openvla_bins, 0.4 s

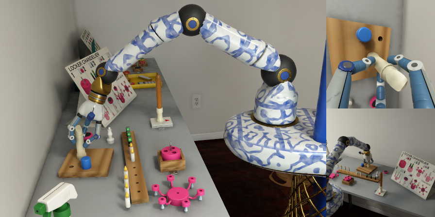R -282 111 1199, -38 91 14, -86 -40 30, 31, tips 0 -21 147, 21 12 147, -22 13 147. Camera 623, -3 -93 -37

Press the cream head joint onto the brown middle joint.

128 128 128 128 128 128 20 128 130 128 127 127 128 131 126 128
